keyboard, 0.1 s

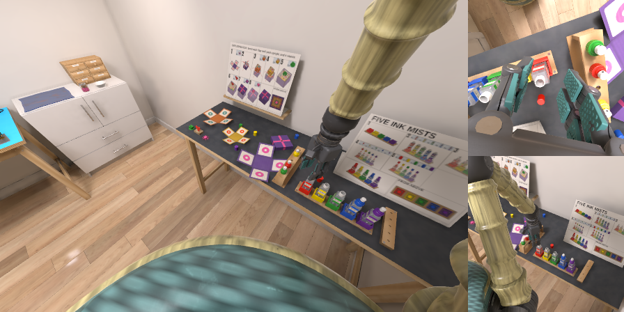R 295 470 371, 1 100 0, -28 0 96, 46. Camera 623, 0 73 69, 100 0 0

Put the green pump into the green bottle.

> a17 f4 w11 q8
